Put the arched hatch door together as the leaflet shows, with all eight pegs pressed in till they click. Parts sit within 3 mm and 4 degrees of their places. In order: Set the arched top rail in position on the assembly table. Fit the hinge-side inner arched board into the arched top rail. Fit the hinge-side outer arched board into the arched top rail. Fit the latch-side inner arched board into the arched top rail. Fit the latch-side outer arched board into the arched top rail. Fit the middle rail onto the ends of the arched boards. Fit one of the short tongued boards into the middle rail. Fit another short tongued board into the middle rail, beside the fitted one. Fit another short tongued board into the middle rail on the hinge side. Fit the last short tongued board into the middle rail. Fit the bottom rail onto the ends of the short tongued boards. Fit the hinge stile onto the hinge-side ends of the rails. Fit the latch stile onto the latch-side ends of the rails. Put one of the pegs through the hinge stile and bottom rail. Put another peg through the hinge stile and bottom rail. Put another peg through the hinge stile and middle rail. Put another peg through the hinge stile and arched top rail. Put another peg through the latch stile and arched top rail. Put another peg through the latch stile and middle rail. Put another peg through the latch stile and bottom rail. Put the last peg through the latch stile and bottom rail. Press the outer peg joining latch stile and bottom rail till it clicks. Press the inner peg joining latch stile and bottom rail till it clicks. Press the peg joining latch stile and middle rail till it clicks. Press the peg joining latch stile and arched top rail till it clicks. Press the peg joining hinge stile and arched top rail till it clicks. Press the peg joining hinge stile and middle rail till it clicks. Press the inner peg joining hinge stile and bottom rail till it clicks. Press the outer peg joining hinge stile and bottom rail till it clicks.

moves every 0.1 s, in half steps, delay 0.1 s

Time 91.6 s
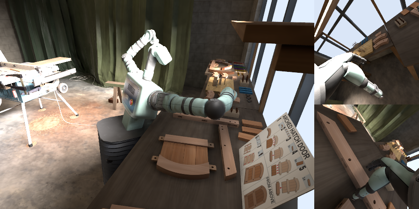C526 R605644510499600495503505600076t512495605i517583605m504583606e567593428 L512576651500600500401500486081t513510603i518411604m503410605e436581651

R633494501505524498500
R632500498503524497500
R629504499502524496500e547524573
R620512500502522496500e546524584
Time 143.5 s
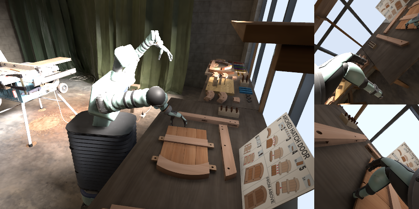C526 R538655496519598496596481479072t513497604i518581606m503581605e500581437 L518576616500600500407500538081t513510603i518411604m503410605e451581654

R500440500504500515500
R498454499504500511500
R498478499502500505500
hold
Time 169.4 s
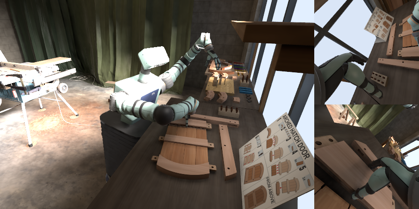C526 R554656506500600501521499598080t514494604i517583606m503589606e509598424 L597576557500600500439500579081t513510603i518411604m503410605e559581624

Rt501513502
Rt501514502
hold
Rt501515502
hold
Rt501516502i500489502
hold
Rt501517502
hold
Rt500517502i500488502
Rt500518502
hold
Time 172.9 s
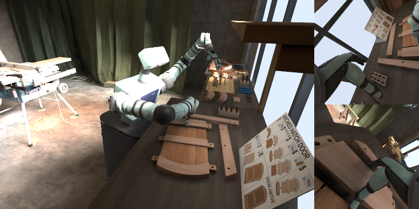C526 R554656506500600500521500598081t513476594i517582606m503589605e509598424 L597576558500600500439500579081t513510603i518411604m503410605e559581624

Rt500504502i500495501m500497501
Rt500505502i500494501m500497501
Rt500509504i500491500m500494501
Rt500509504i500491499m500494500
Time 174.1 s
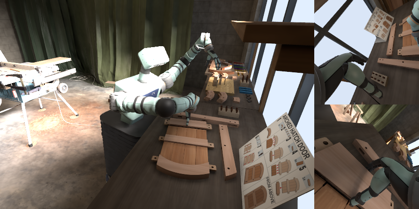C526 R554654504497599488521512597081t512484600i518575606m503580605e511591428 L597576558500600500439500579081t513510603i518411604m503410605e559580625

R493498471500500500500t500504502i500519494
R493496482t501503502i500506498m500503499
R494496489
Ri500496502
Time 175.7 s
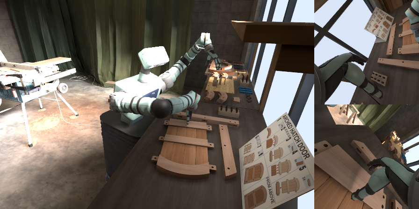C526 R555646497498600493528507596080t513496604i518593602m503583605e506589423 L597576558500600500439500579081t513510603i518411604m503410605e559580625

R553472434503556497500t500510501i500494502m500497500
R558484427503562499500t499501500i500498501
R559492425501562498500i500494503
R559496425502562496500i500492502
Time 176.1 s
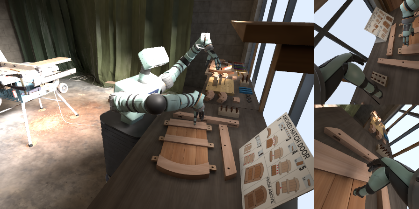C526 R567641482496600497566505575071t513502605i518590603m504579605e500582419 L597576557500600500439500579081t513510603i518411604m503410605e559581624

R558498427502562496500i500490502
R559496425500562496500t501510501i500496501m500497500e505472518
R559496425499564497500t501500500i500497500m500501500e512472527
R560498428499564497500t500498500m500501500e520482530
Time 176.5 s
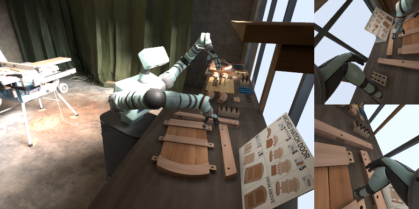C526 R580641465497600499593503537064t513503605i518582606m504578605e498577420 L597576557500600500439500579081t513510603i518411604m503410605e559581624

R561504426498562495500e526488535
R558510427498560495500
R547516438497554497500
R536522452499542497500
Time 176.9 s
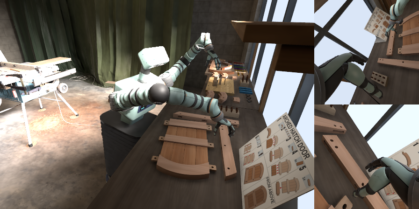C526 R595643448499600500599501487068t513499605i518579605m504580605e505574429 L597576558500600500439500579081t513510603i518411604m503410605e559581625

R520516474499524497500
R506508492
R499500497498502499500
hold
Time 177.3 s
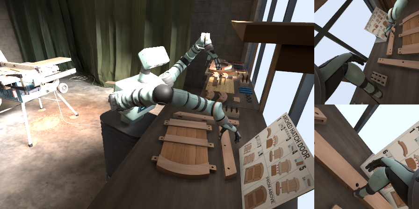C526 R598646445500600500597500476068t513499605i518579605m504580605e507576431 L597576557500600500439500579081t513510603i518411604m503410605e559581625

hold
hold
hold
R493510501
R493526501t500503500i500498500m500497500
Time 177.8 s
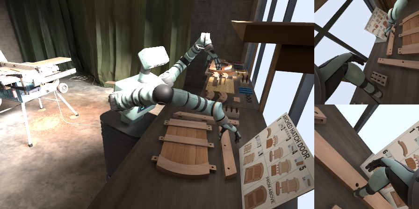C526 R598647445500600500597500476068t513499605i518579605m504580605e507576431 L597576558500600500439500579081t513510603i518411604m503410605e559581625

R495542502t500505500i500496500m500495500
R496550500i500495500m500495500
R496538498t500505500i500496500m500495500
R496518498t500505500i500495500m500495500
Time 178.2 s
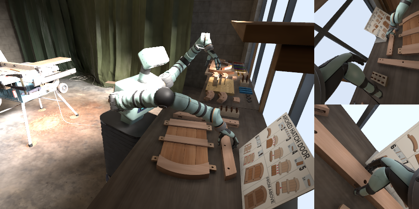C526 R597656445500600500597500476059t513504605i518575605m504575605e509580431 L597576557500600500439500579081t513510603i518411604m503410605e559581625

R496504500i500495500m500495500
Rt500504500i500495500m500495500
Rt500504500i500495500m500495500
Rt500504500i500501500m500501500
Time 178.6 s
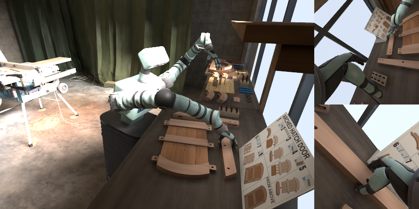C526 R597658445500600500597500476049t513509605i518570605m504569605e510581431 L597576558500600500439500579081t513510603i518411604m503410605e559581625

Rt500499500i500502500m500502500
Rt501510499i500493499m500496499
Rt501522496i500484498m500491498
Rt502530493i500479496m500488498
hold
Rt502530492i499480496m500488498
hold
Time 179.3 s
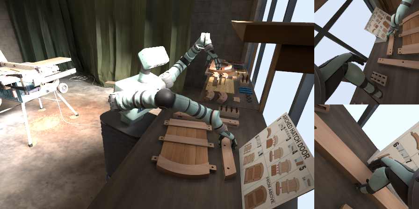C526 R597658445500600500597500476042t513512604i518567605m504567605e510581431 L597576558500600500439500579081t513510603i518411604m503410605e559581625

hold
R497482501e500494504
R497462501e494482504
R496438500e491476500
R496420500e486472496
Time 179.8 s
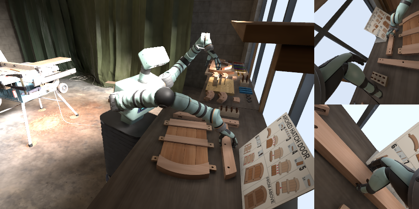C526 R597655445500600500597500476042t513513604i518567605m503568605e509579432 L597576557500600500439500579081t513510603i518411604m503410605e559581625

R496428498e487478499
R496452500
R498474499
hold
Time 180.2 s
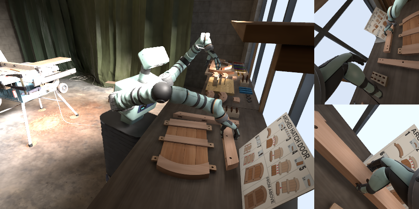C526 R597641445500600500597500476042t513513604i518567605m503568606e506573431 L597576558500600500439500579081t513510603i518411604m503410605e559581625

hold
hold
hold
hold
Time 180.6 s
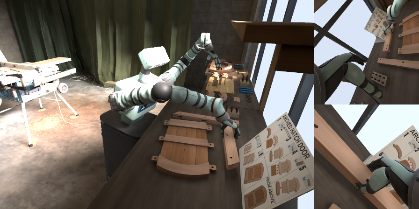C526 R598641445500600500597500476042t513513604i518567605m503568606e506573431 L597576557500600500439500579081t513510603i518411604m503410605e559581625

R496494500
hold
R495494502
hold
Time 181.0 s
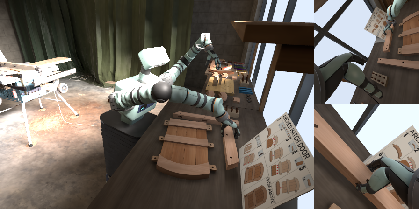C526 R597641445500600500597500476042t513513604i518567605m503568606e506573431 L597576557500600500439500579081t513510603i518411604m503410605e559581625

hold
hold
Re506518492
Re501538477
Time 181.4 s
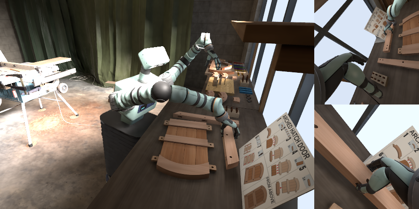C526 R597640445500600500597500476042t513513604i518567605m503568606e506573431 L597576557500600500439500579081t513510603i518411604m503410605e559581625

Re501552468
R496496498e501560468
Re503564473
Re503566477
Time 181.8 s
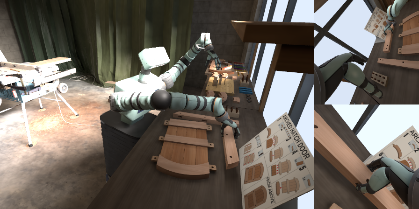C526 R597641445500600500597500476042t513513604i518567605m503568606e505582425 L597576557500600500439500579081t513510603i518411604m503410605e559581624

Re505566485
R496496498e504550491
hold
hold
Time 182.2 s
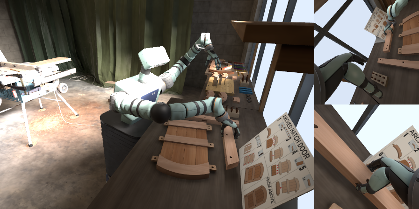C526 R597640445500600500597500476042t513513604i518567605m503568606e505594421 L597576557500600500439500579081t513510603i518411604m503410605e559581625

hold
hold
R480498506500496500500
R466502509
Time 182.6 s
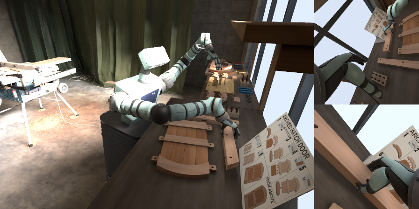C526 R597641445500600500597500477042t513513604i518567605m503568606e505595421 L597576558500600500439500579081t513510603i518411604m503410605e559581625

R472502505500496500500
R486498503
hold
R497496501
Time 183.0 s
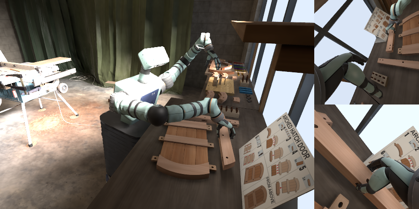C526 R592642446500600500598500479042t513513604i518567605m503568606e502595418 L597576557500600500439500579081t513510603i518411604m503410605e559581625

hold
hold
R496494500
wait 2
R497508501
R499524502501500498500
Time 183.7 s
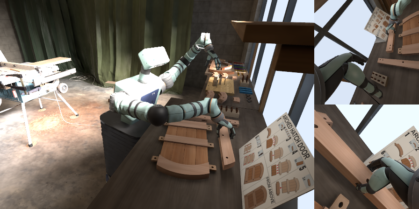C526 R592642446500600500598500479042t513513604i518567605m503568606e502595418 L597576557500600500439500579081t513510603i518411604m503410605e559581625

R499542502
R497554501
R496550500
R496536500
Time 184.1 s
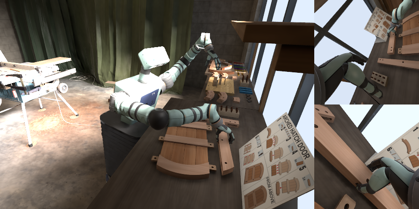C526 R593652447500600500598500479042t513513604i518567605m503568606e503600417 L597576557500600500439500579081t513510603i518411604m503410605e559581625

R496518500
R496508500t501522495i500484497m501490497
Rt500508499i500494499m500497499
Rt500499500i500501500m500501500
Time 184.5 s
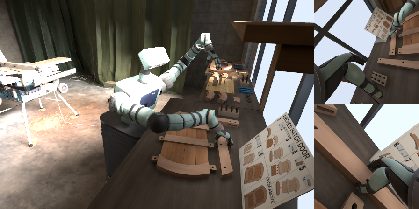C526 R593658446500600500598500479042t513513604i518567605m503568605e503604417 L597576557500600500439500579081t513510603i518411604m503410605e559581625

R498498499i500502500m500502500
Rt500499500i500502500m500502500
Rt500499500i500502500m500502500
Rt500494500i500505500m500505500
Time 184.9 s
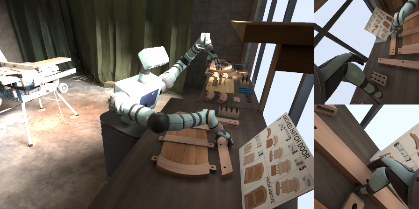C526 R593658446500600500598500479048t513510604i518570605m504570605e503604417 L597576558500600500439500579081t513510603i518411604m503410605e559581624

Rt500492500i500507500m500506500
Rt500494500i500504500m500503500
Rt500498500i500501500
Ri500499500
